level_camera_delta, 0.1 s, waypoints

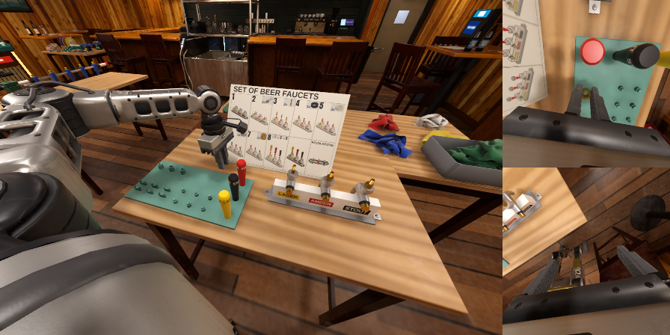R 423 146 35, 0 100 0, 82 0 -57, 110. L -93 367 427, 10 99 -4, -43 1 -90, 16. Base. Head 34 42. Camera 457, 0 67 74, 100 0 0

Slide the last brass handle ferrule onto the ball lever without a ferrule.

R500500499 L530432490500500500484 B500500500 E499500
